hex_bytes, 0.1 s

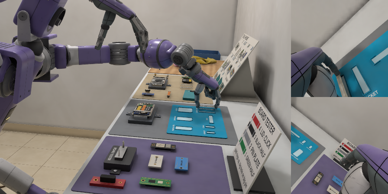R -61 114 927, 0 100 0, 100 0 -6, 96, tips 15 -12 123, 21 106 124, 4 106 125, -13 107 122. L 256 374 1322, 4 99 15, -99 3 10, 35, tips 16 -13 124, 16 -80 125, 6 -45 62, -10 -43 56. Base. Camera 396, 1 26 97, 100 -4 0

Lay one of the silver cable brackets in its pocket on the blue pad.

8008008008008008000008008008008008008008008008008008008007F87FD805800800800CC1800800800800800800800800800800800800800800800
